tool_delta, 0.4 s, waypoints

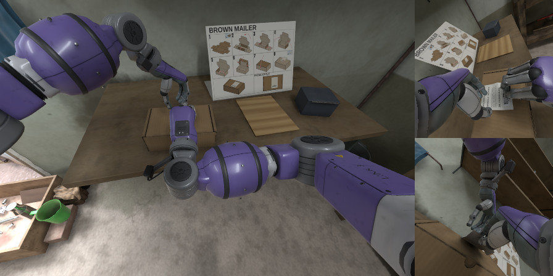R -76 312 371, -2 55 84, -6 -83 55, 0, tips 15 42 124, 21 53 126, 4 54 125, -12 49 121. L -103 299 427, -9 99 -7, -78 -11 -62, 30, tips 15 -24 124, 21 -69 125, 4 -69 125, -13 -70 122. Base. Camera 1247, 0 74 67, 100 0 0

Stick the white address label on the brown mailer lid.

R500494500505500500500t501510496i499491496m500498500r500500500 L509483536499499505499t500500499i500500500m500499500 B500500500
